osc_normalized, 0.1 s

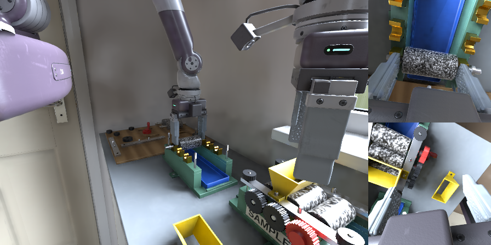R 401 -303 211, 0 0 -100, -81 -58 0, 94. L 445 60 93, 0 0 -100, -100 0 0, 84. Base. Camera 177 -414 304, 45 85 -28, 88 -47 0

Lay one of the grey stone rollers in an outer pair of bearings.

[0.000, 0.000, 0.000, 0.000, 0.000, 0.000, -1.00, 0.006, 0.020, 0.053, 0.000, -0.001, 0.042, -0.80, 0.000, 0.000, 0.000]
